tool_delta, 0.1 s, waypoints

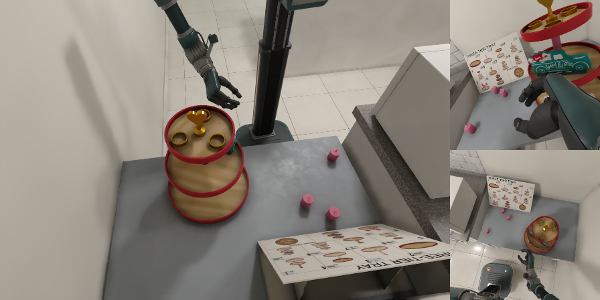R 25 583 630, 82 51 -24, -27 -1 -96, 28, tips 15 25 125, 24 68 125, 6 68 125, -10 40 66, -21 39 59. Base. Camera 1579, -2 81 58, 100 3 0

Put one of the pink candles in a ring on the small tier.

R501500501500500500499t500500500i500500500m500499500r500500499l500500500 B471644651
